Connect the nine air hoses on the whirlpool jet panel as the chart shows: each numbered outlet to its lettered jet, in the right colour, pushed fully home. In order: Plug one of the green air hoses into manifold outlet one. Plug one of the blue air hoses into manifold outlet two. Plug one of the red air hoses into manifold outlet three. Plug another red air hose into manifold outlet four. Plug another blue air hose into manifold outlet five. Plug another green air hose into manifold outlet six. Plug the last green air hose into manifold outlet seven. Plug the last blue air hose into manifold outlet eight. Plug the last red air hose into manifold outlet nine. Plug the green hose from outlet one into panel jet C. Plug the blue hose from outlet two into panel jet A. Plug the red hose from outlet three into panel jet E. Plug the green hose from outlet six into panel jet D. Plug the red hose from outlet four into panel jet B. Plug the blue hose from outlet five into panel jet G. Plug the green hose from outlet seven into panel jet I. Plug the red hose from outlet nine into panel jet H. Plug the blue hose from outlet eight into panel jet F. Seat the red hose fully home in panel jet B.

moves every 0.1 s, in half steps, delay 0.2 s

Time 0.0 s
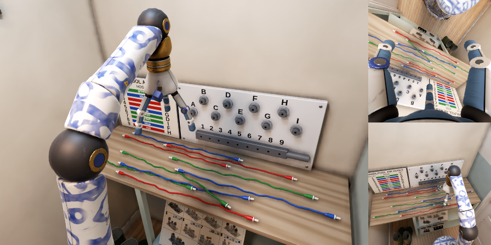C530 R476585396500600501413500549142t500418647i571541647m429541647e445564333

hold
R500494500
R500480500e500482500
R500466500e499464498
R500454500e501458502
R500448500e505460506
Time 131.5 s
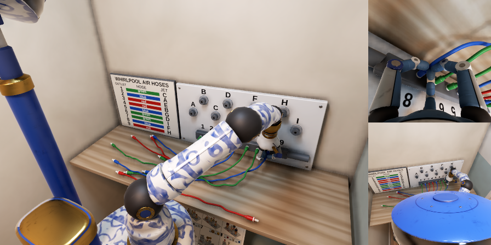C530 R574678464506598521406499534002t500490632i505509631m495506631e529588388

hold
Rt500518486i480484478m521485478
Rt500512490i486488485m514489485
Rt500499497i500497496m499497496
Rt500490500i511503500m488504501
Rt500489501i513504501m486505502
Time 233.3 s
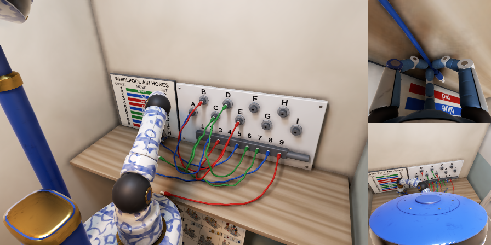C530 R443694535497598518407491536009t500488634i512507634m489507634e463602452

hold
hold
hold
R500484497i484492489m515491488
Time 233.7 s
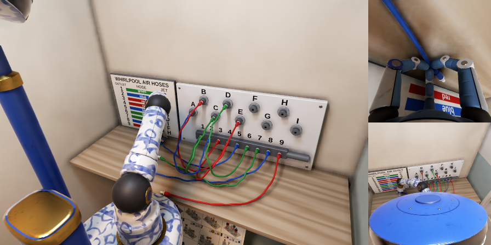C530 R443695535497598518407491536006t500490632i512505632m491505633e463602452

R501462492e509476489
R497436480500506500500t500509493
R496420464498512501500t500506496i488495492m512494491
R494414448498514501500t500505496i489496493m511495492
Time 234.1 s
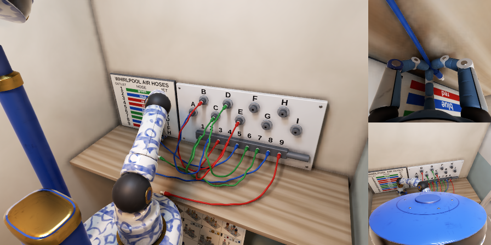C530 R443691535498598518407491536006t500490632i512505633m490505633e464599450

R496416434498514501500t500506496i488495492m512494491
R497422421498514501500t500508495i486494491m514493490
R498430415497516502500t500509494i485494490m515493489
R501436410496516501500t500510493i484493488m516492487
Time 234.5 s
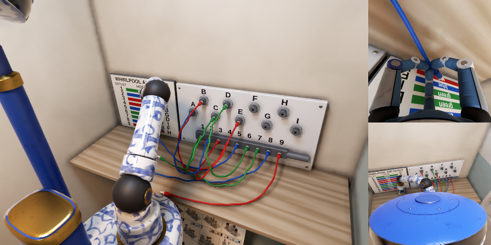C530 R442673524499598518411490545006t500490632i512505633m490504633e466581440

R504440408496516501500
R508444405497516502500
R514450403497514502500
R517454401497514502500
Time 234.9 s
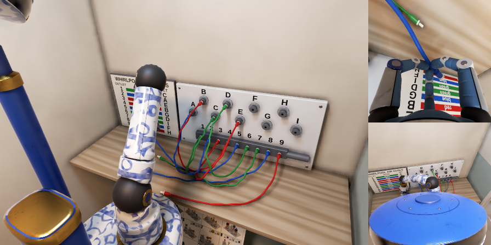C530 R442658504500598518417490555006t500490632i512505633m491504633e465563422

R521456400496516501500
R529458400496516501500
R535462402497516502500
R543466407497516502500
